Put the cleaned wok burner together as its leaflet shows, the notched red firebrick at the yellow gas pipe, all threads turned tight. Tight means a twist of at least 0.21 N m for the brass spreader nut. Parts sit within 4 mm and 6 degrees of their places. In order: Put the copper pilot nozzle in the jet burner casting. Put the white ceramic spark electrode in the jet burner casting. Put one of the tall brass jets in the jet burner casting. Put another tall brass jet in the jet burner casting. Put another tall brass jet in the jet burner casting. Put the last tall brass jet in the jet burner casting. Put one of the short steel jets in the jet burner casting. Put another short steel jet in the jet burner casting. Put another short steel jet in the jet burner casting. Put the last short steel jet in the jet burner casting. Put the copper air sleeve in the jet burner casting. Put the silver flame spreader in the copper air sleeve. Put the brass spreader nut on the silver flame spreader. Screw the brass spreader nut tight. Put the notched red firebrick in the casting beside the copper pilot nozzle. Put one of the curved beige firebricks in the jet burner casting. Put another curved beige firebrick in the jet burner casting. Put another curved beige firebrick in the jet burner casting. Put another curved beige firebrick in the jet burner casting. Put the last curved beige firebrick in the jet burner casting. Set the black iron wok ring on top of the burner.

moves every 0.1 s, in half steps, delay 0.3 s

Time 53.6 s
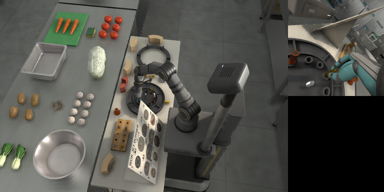C557 R489874486500600500480500402007t514528605i518548606m504548605e530775470

R500502500
hold
hold
R500500500t500504499i500496499m500499500
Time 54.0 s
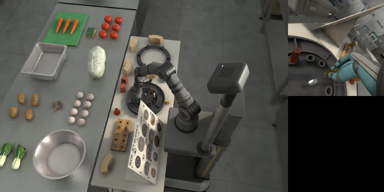C557 R489875486500600500480500402007t514528605i518548606m504548604e530775470

Rt499500500i500499500m500500501
R500500500498498499500t500499500i500501500m500501500
Rt500498500i500502500m500502500
R500496500t501498500i500503500m500503500
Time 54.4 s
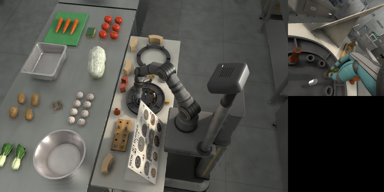C557 R489875486500600500480500402007t514528605i518548606m504548605e530775470

R500490500t501498500i500503500m500503500
R500476500t500493500i500511499m500509500
R497462498500502500500t499492500i500511499m500510500
R484440481500498500500
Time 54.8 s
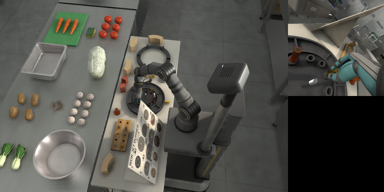C557 R489875486501600500481500402013t514525605i518550606m503551605e530775470

R467428460500494500500
R440442426500484500500t500499500
R416468394500478500500
R402490369500472500500
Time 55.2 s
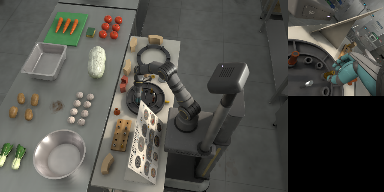C557 R489870486500600500481500402029t513518605i518560605m503560605e531773468

R400500358499470502500
R404504351499470502500e444522451
R409506348499470502500
R420506340500468500500
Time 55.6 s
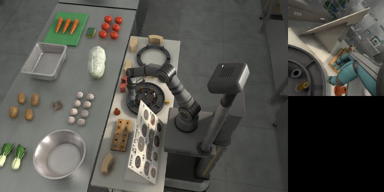C557 R477863472501600500491500400032t513517605i518562605m503561605e528771462

R433506335500468500500
R461506330499468502500
R488508330499468502500
R513506333499470502500
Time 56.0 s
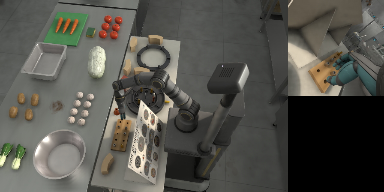C557 R463864448501600500508500400032t513517605i518562605m503561605e519774454

R529510344499472502500
R530518382500478500500
R525526420500484500500
R513526458
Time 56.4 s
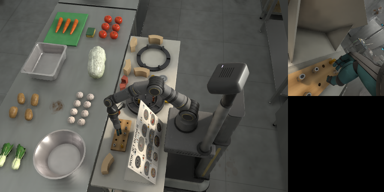C557 R459866417500600500528500404032t513517605i518562605m503561605e514776443

R506522482
hold
hold
hold
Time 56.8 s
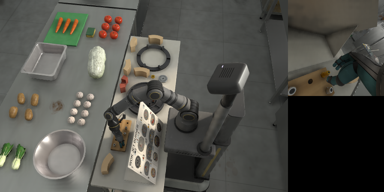C557 R462869405500600500536500407032t513517605i518562605m503561605e513777439

hold
hold
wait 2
R500500503
hold
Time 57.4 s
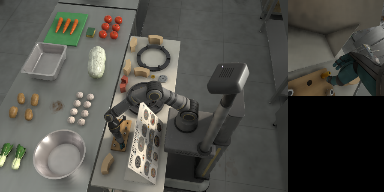C557 R462871404500600500536500407032t513517605i518562605m503561605e512778439

hold
R502522501t500507500i500495500m500495500
R503542502
R503548502t500506500i500495500m500495500
R502540501t500505500i500494500m500495500
R502524501t500505500i500494500m500495500
Rt499505500i500494500m500495500
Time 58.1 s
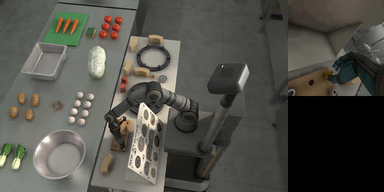C557 R463875404500600500536500407021t513523605i518557605m503556605e511780439

Rt499506500i500494500m500495500
Rt500506500i500494500m500495500
Rt500501499i500499499m500495500
R499500502t500505498i499496498m500499499
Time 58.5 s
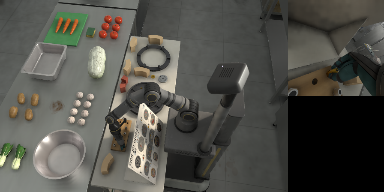C557 R463879404500600500536500407011t513528605i518551606m503551605e509782440

Rt501510497i499494498m500499499
Ri499495499
R500496500t501509498
R500490500m500498499
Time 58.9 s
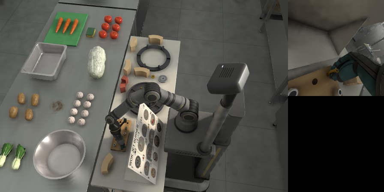C557 R463879404500600500536500407008t513529605i518549605m503549605e509782440

R500478500t500507498i500494498
R500460503t500506498i500495498
R500432503e525464493
R501406506e535452493
